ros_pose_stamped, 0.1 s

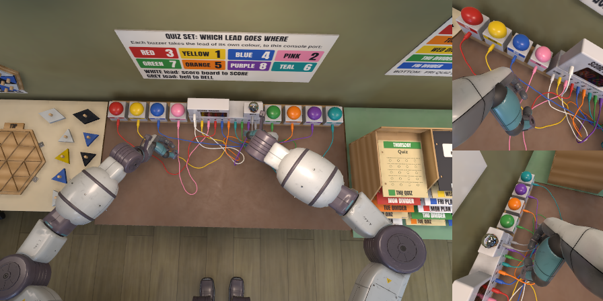R 861 -109 178, 37 49 -79, 0 -85 -53, 11, tips 24 36 133, 26 80 135, 9 54 92. L 803 208 106, -9 -77 -64, -68 -42 60, 10, tips 24 -36 133, 26 -80 135, 9 -55 93. Base. Camera 558 -4 1236, 22 0 -98, 2 -100 1
right_pose: {position: {x: 0.8607, y: -0.1090, z: 0.1779}, orientation: {x: -0.943, y: 0.051, z: -0.183, w: 0.271}}
right_gripper: {position: 0.0108}
right_thumb: {thumb_x: 0.0238, thumb_y: 0.0361, thumb_z: 0.1332}
right_index: {index_x: 0.0263, index_y: 0.0804, index_z: 0.1352}
right_middle: {middle_x: 0.0088, middle_y: 0.0543, middle_z: 0.0919}
left_pose: {position: {x: 0.8030, y: 0.2078, z: 0.1061}, orientation: {x: 0.834, y: -0.351, z: 0.117, w: 0.409}}
left_gripper: {position: 0.0104}
left_thumb: {thumb_x: 0.0243, thumb_y: -0.0364, thumb_z: 0.1330}
left_index: {index_x: 0.0260, index_y: -0.0798, index_z: 0.1352}
left_middle: {middle_x: 0.0088, middle_y: -0.0546, middle_z: 0.0926}
base: {forward: 0.0000, left: 0.0000, turn_left: 0.000}

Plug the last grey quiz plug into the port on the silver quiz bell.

right_pose: {position: {x: 0.8320, y: -0.1083, z: 0.1839}, orientation: {x: -0.955, y: 0.019, z: -0.175, w: 0.238}}
right_gripper: {position: 0.0106}
right_thumb: {thumb_x: 0.0238, thumb_y: 0.0363, thumb_z: 0.1332}
right_index: {index_x: 0.0263, index_y: 0.0803, index_z: 0.1352}
right_middle: {middle_x: 0.0088, middle_y: 0.0542, middle_z: 0.0928}
left_pose: {position: {x: 0.8032, y: 0.2077, z: 0.1066}, orientation: {x: 0.834, y: -0.351, z: 0.117, w: 0.409}}
left_gripper: {position: 0.0109}
left_thumb: {thumb_x: 0.0240, thumb_y: -0.0356, thumb_z: 0.1330}
left_index: {index_x: 0.0255, index_y: -0.0800, index_z: 0.1357}
left_middle: {middle_x: 0.0088, middle_y: -0.0546, middle_z: 0.0927}
